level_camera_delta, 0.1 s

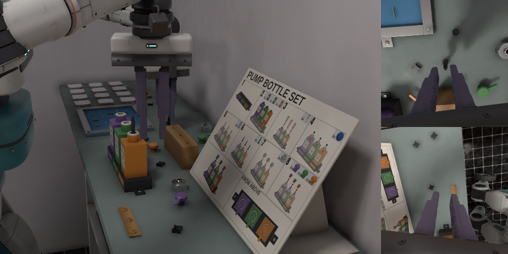R -61 280 774, 0 100 0, -100 0 -5, 21. L -66 436 1348, 0 100 0, 92 0 40, 23. Base. Camera 509, 1 33 94, 100 -2 0

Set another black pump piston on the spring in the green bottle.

L501518502 B500500500
